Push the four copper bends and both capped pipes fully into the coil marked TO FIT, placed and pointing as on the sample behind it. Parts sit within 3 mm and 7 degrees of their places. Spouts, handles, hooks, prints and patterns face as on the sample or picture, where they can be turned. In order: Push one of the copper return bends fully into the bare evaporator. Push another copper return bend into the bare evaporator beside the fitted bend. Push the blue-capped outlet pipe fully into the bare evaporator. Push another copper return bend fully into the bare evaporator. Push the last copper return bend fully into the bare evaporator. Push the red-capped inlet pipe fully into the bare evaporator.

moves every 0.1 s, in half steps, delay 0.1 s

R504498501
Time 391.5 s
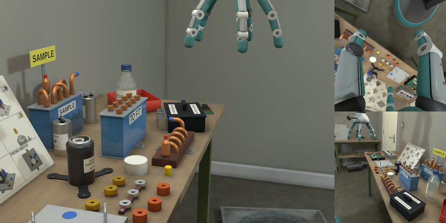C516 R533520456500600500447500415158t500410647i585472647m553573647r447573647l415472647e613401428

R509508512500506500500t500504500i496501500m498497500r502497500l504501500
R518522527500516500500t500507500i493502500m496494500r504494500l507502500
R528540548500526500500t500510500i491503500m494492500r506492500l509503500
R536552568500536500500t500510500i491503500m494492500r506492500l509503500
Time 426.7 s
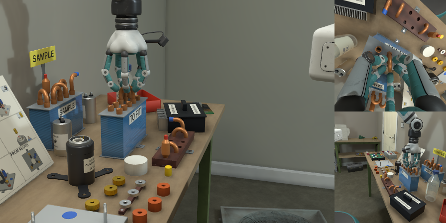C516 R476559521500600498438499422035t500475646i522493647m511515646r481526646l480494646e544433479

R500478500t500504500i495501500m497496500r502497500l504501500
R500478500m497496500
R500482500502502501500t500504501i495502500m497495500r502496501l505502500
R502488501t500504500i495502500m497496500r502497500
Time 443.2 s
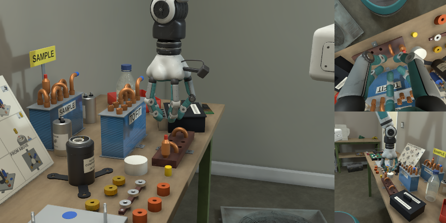C516 R503573495501600500400501493035t500474646i524492647m515521647r485521646l476492646e549422471

R506534494
R503520499
R503508499
hold
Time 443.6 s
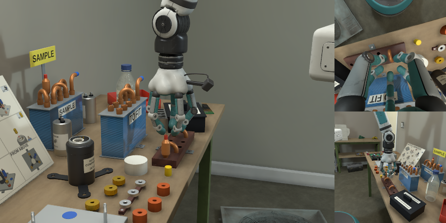C516 R504578494501600500401501489035t500474646i524492647m515521647r485521646l476492646e546426472

hold
hold
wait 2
R504516501
R504532501
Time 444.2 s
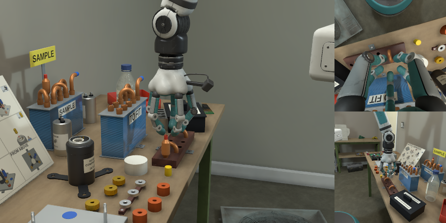C516 R504580494501600500401500490035t500474646i524492647m515521647r485521646l476492646e546427472

R502538501
R502532501501498503500
R503526499
R503518499
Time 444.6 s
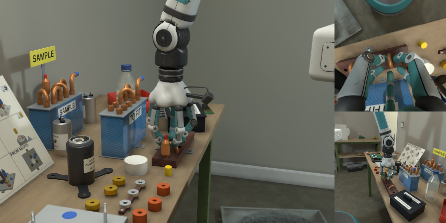C516 R504587494500600500401500489035t500474646i524492647m515521647r485521646l476492646e542432474

R502508501
hold
hold
Rt500503500i496501500m498497500r502498500l503501500
Rt500505500i495501500m497496500r503497500l505501500
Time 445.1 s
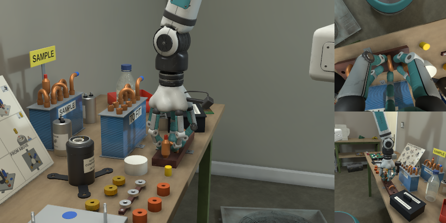C516 R504588494500600500401500489034t500475646i524493647m515520647r485520646l476493646e541433474

Ri495501500m497496500r503496500
Rt500505500i495502500m497496500r499500500l505501500
Rt500499500i495502500m497496500r499501500l505502500
Ri495502500m497496500l505502500
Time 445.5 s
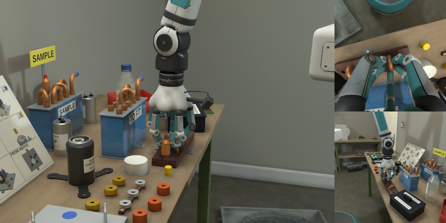C516 R504588494500600500401500489027t500479647i518494647m511516647r486520647l482494647e541433474

Ri499500500m497495500l505502500
Ri500500499m497495500l505502500
Rm498497500l505502500
Rm500500499l506502500
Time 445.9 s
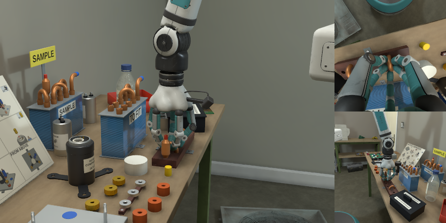C516 R504588494500600500401500489026t500477647i517495647m509512648r485520647l487496647e541433474

Rl506502500
Rt500501500i499500500m497497499r501499500l502500499
Rt500504498i494501497m494493496r504495497l506502495
Rt500506497i492502496m492491495r505493496l508502494
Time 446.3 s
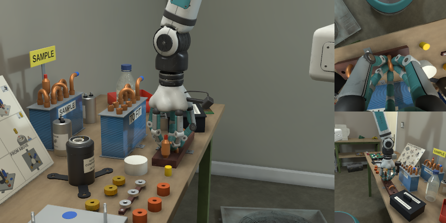C516 R504588494500600500401500489024t500478647i516495646m509511647r486519647l490497647e541433474

hold
Rm494493495l508503495
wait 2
R502484501
R502468501
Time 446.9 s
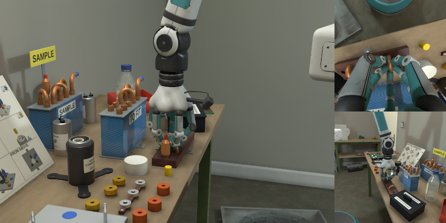C516 R504588494500600500401500489022t500479646i515495646m509510647r486518646l490497646e542432474

R500448500500504500500
R494430500500508500500
R482408504500516500500
R473394505498526499500
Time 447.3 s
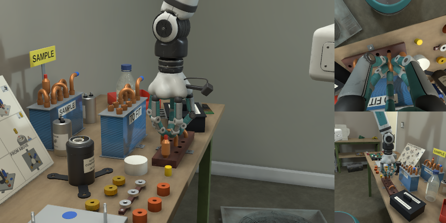C516 R503576494500600501400500493022t500479646i515495646m509510647r486518646l490496646e548422470

R466386507498530499500
R464388506500530500500
R450398510500532500500
R432414512500534500500
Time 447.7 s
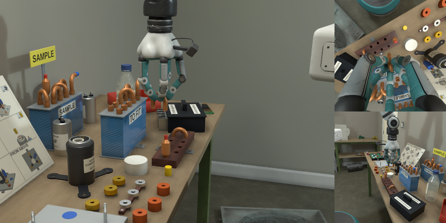C516 R495552496500600500401500515022t500479646i515495646m509510647r486518646l490496646e557413464

R414448515500534500500
R410480515498530499500
R428496511498518499500i493500497m493494495r505496498l507504496
R456500506499508502500
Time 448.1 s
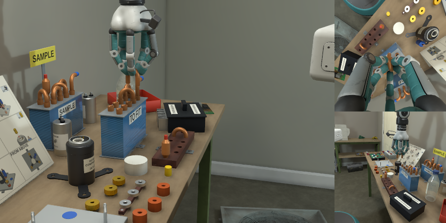C516 R476543499501600500407501538022t500479646i515495646m509510647r486518646l490496646e550419465

R482498504501504503500
R495498502
hold
hold
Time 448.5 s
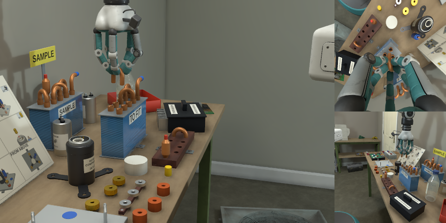C516 R472543499500600500408500540022t500479646i515495646m508510647r486518646l490497647e548421465

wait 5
R504498501
hold
hold
R504498501
hold
R502500501
R494518504501494498500
